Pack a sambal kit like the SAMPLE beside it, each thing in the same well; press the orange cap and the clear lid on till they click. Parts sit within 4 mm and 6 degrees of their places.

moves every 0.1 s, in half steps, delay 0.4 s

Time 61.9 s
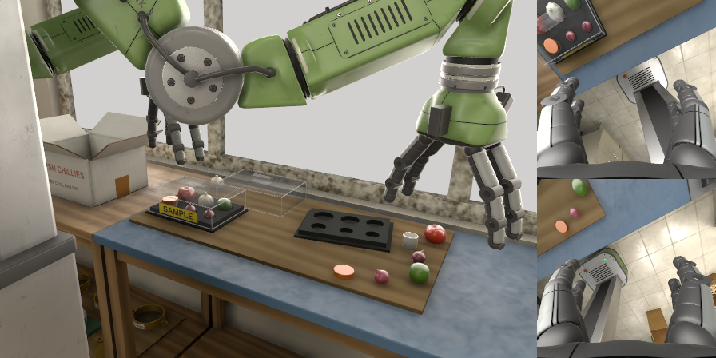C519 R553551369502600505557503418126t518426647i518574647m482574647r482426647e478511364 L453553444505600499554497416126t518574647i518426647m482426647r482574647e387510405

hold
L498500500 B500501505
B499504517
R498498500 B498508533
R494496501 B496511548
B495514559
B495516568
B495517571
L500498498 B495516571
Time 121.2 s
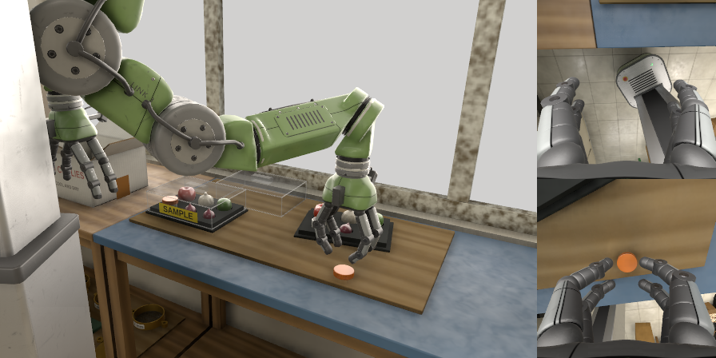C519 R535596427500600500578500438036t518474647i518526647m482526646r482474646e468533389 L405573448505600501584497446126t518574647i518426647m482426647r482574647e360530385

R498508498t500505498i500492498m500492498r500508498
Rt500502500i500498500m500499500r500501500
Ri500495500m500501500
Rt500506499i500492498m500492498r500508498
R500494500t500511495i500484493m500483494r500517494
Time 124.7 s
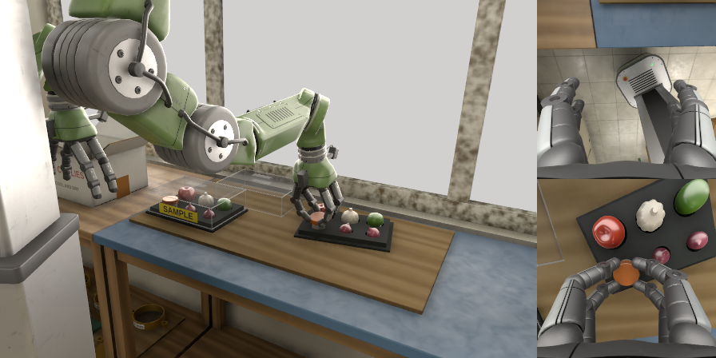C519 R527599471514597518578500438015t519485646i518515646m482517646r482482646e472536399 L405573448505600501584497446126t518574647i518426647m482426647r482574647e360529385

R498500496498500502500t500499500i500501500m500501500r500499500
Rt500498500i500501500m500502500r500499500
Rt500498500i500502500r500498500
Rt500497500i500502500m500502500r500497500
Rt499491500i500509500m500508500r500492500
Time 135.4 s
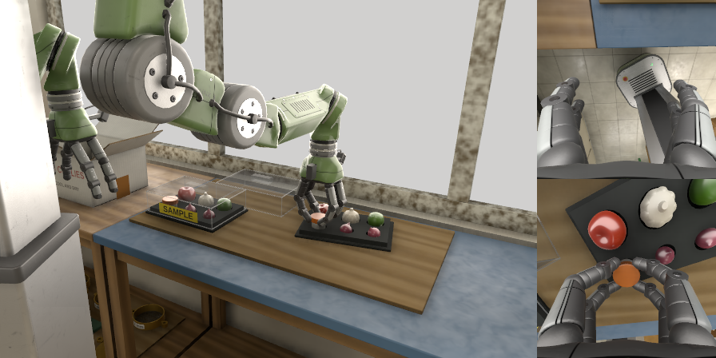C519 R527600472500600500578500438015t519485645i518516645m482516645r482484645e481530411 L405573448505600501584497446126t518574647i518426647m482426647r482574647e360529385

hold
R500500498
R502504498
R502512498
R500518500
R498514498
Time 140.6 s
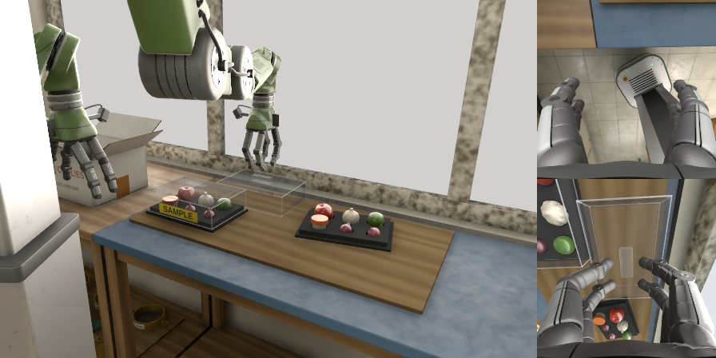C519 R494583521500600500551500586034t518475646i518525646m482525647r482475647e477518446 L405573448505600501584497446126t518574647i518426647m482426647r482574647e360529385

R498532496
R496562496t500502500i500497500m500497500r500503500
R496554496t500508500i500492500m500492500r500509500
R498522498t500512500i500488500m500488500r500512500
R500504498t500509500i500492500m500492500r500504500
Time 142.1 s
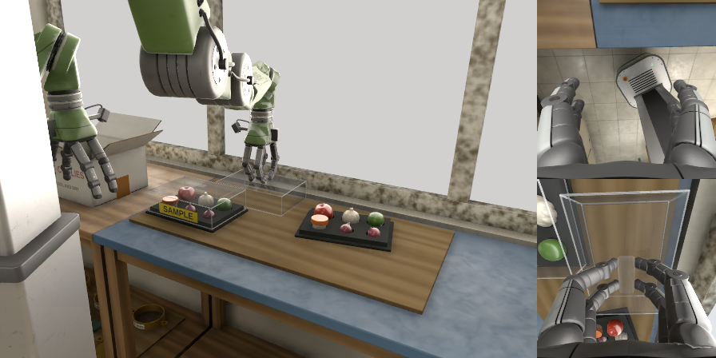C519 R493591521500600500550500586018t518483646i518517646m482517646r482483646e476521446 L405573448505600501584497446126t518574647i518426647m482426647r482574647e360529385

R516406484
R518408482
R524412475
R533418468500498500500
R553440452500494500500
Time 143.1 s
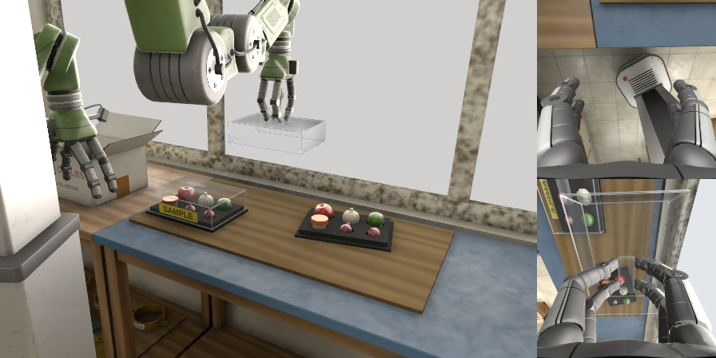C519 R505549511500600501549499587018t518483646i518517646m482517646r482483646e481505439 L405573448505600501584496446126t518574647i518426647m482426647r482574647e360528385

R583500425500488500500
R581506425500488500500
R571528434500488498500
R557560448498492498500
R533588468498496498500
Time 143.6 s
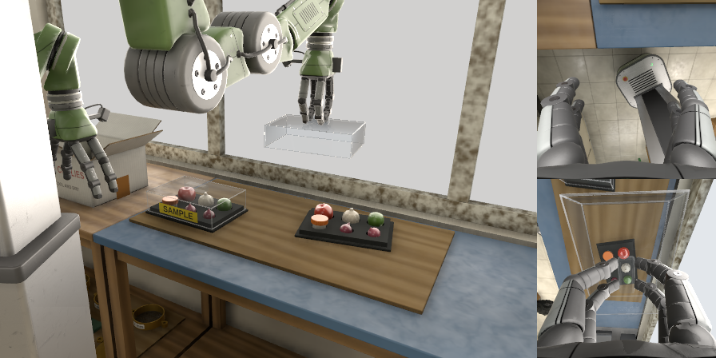C519 R527547492500600500539500592018t518483646i518517646m482517646r482483646e488504428 L405573448505600501584497446126t518574647i518426647m482426647r482574647e360529385

R511602489
R498610498
R496604498e491560493
R496564498e493542495 Le500504502
R496522498
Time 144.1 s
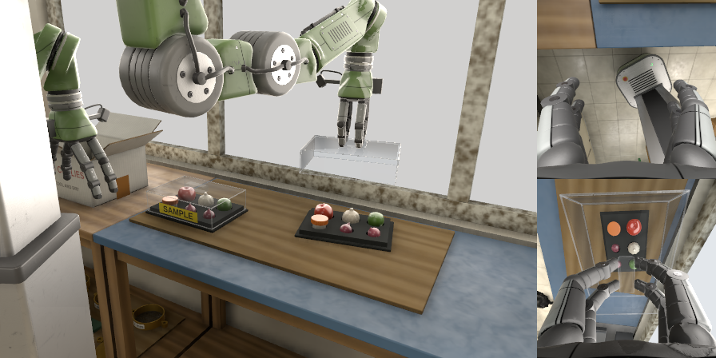C519 R544559477499600500531500595018t518483646i518517646m482517646r482483646e494513421 L405573448505600501584497446126t518574647i518426647m482426647r482574647e360529385

hold
hold
hold
hold
R498498500
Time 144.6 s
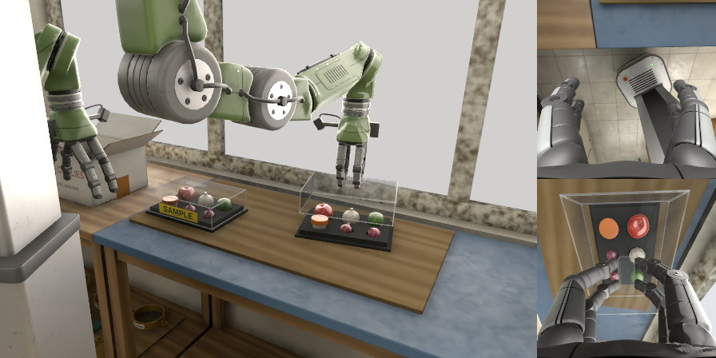C519 R544579476500600500531500595018t518483646i518517646m482517646r482483646e493525420 L405573448505600501584497446126t518574647i518426647m482426647r482574647e360529385

hold
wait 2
R496514496502500500500
R493532493 L498500498
R493540493
R496538496
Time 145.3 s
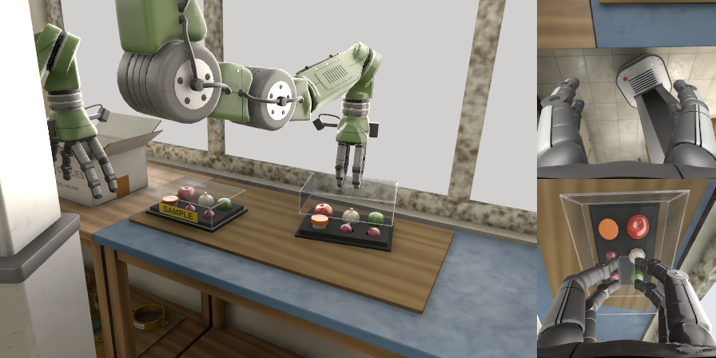C519 R544579477500600500531500595018t518483646i518517646m482517646r482483646e493525420 L405573448505600501584497446126t518574647i518426647m482426647r482574647e360529385

R498530498
R498520498
R498514498
R498512498
R500506498
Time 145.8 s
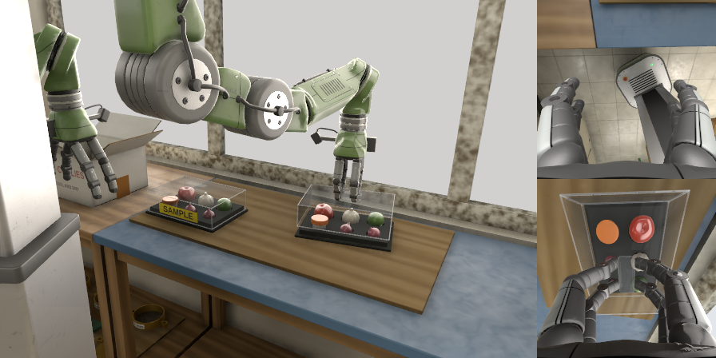C519 R543588476500600500531500595018t518483646i518517646m482517646r482483646e492528418 L405573448505600501584497446126t518574647i518426647m482426647r482574647e360529385

hold
hold
R498498498
hold
hold
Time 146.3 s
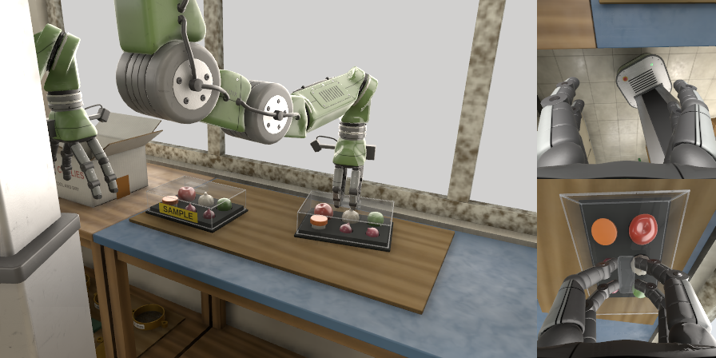C519 R543591476500600500531500595018t518483646i518517646m482517646r482483646e491530418 L405573448505600501584497446126t518574647i518426647m482426647r482574647e360529385

hold
R498506498
R498514498
R496520496
R496526496t500519491r500530485
R496534496
R496540496
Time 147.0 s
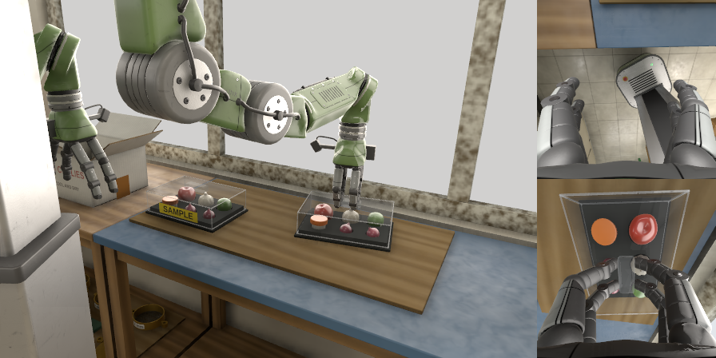C519 R543591476500600501531499595018t518483646i518517646m482517646r482483646e491530418 L405573448505600501584497446126t518574647i518426647m482426647r482574647e360529385

R495546494
R495552494
R495554494
R495548494
R498524496
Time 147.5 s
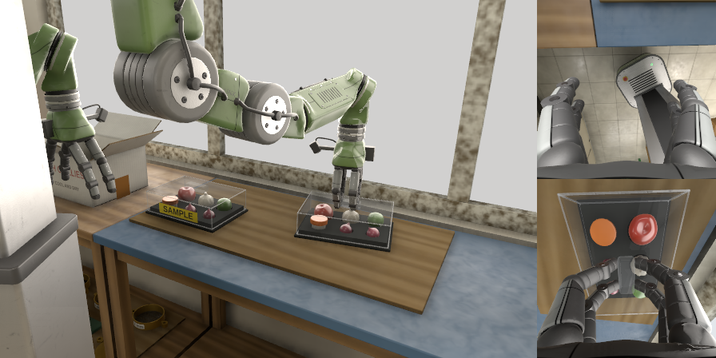C519 R543592476501600501531498595017t518483645i518517645m482517646r482483645e492531418 L404573447505600501584497446126t518574647i518426647m482426647r482574647e360529385

R500498498
R500488498
R498482498
hold
hold
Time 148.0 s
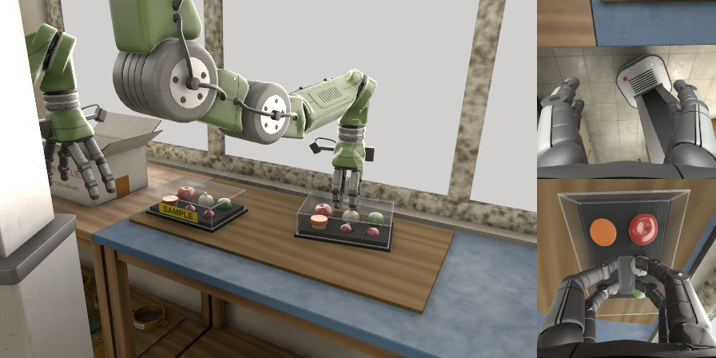C519 R543592476501600501531498595018t518483645i518517645m482517645r482484645e492531419 L404573447505600501584497446126t518574647i518426647m482426647r482574647e360529385

hold
hold
hold
hold
hold
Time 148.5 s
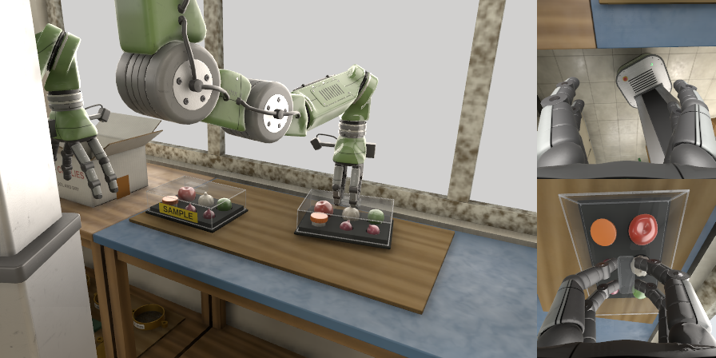C519 R543590476500600501531499595018t518483645i518517645m482517646r482483645e491530418 L405573448505600501584497446126t518574647i518426647m482426647r482574647e360529385

hold
R498500498
R498504498t500515494i500478490m500477490r500524489
R500506498t500505498i500492497m500492497r500509497
Rt500499500i500501500m500501500r500499500
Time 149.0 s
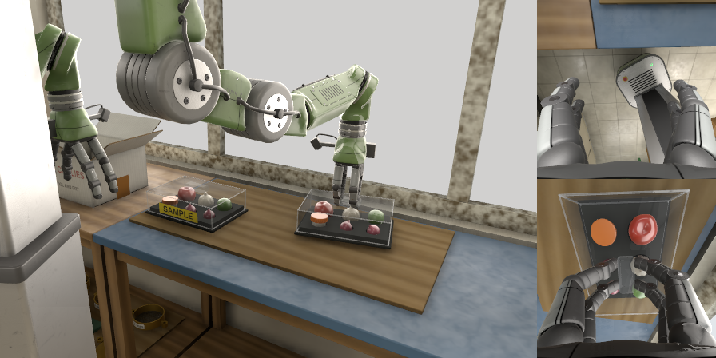C519 R543590476500600500531500595018t518483645i518517645m482517646r482483645e491529418 L405573448505600501584497446126t518574647i518426647m482426647r482574647e360529385

R498500498t500499500i500501500m500501500r500499500
Rt500498500i500501500m500501500r500498500
Rt500498500i500501500m500501500r500498500
Rt500495500i500505500m500505500r500494500
Ri500506500m500506500
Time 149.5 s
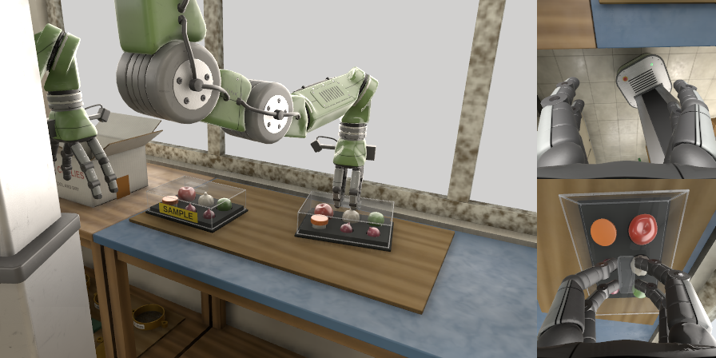C519 R544592476500600500531500595020t518482645i518518646m482518646r482482646e492530418 L405573448505600501584497446126t518574647i518426647m482426647r482574647e360529385

R498492498t500496500
R496458496t500498501i500503501
R493420493502500500500t500496501i500504500m500504500r500496500
R484402482508500495500t500491501i500509501m500509501r500491501
R475404470511500489500t500488500i500512500m500512500r500488500
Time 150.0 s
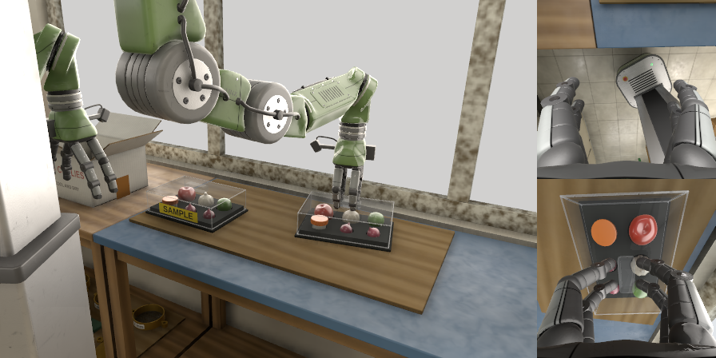C519 R543591476500600501531499595030t518477645i518523646m482523646r482477646e491530418 L405573448505600501584497446126t518574647i518426647m482426647r482574647e360529385

R466410459515500486500r500490500e452502447 Le500498500
R461420456516500484500t500495500
R473450469511500489500
hold
hold
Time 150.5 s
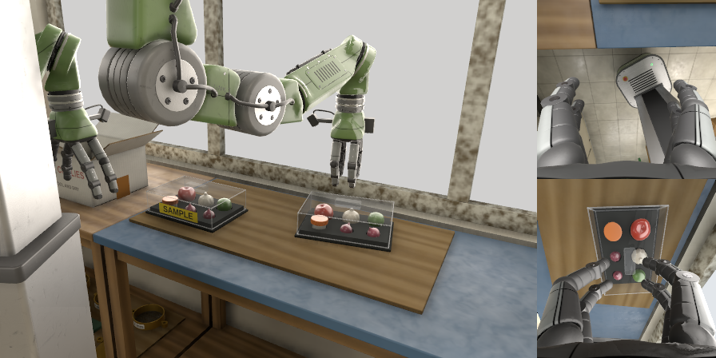C519 R541573473504600506531493595049t518467647i518532647m482532647r482468647e487526413 L405573448505600501584497446126t518574647i518426647m482426647r482574647e360529385

R502502500500500502500
R500500500
hold
hold
R498498496
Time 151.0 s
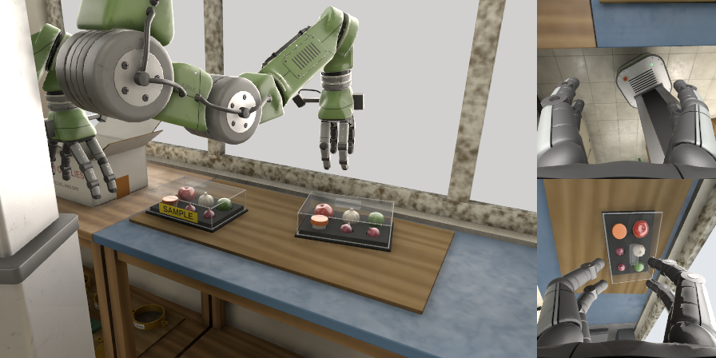C519 R536562467512598514530483594060t518462647i518538646m482538646r482462646e480527405 L405573448505600501584497446126t518574647i518426647m482426647r482574647e360529385

hold
hold
hold
hold
hold
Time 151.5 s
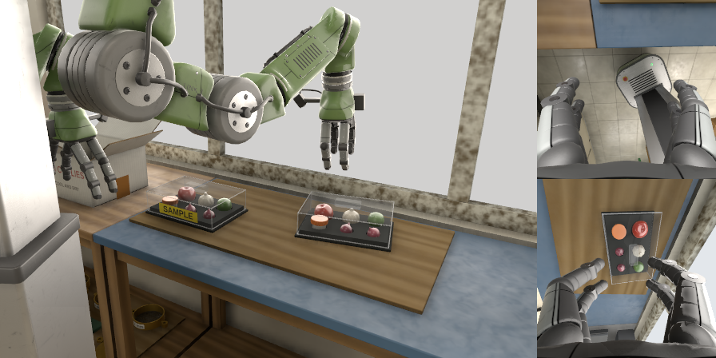C519 R536562467512598514530483594060t518462647i518538646m482538646r482462646e480527405 L405573448505600501584497446126t518574647i518426647m482426647r482574647e360529385

hold
hold
hold
hold
hold
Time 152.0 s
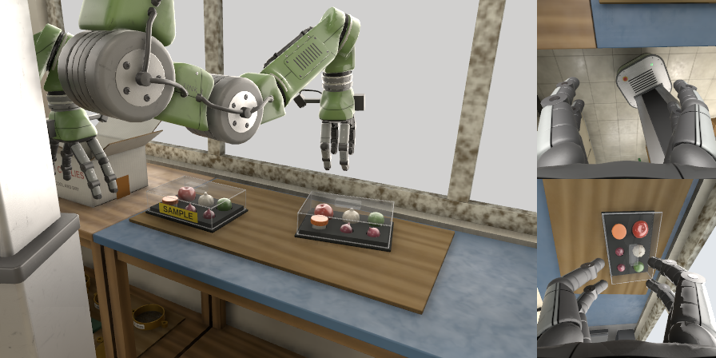C519 R536563467512598514530483594060t518462647i518538646m482538646r482462646e480527405 L405573448505600501584497446126t518574647i518426647m482426647r482574647e360529385

hold
hold
hold
hold
hold
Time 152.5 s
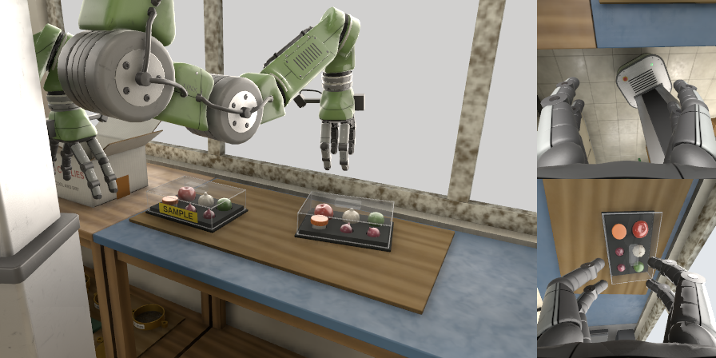C519 R536563467512598514530483594060t518462647i518538646m482538646r482462646e480527405 L405573448505600501584497446126t518574647i518426647m482426647r482574647e360529385

done
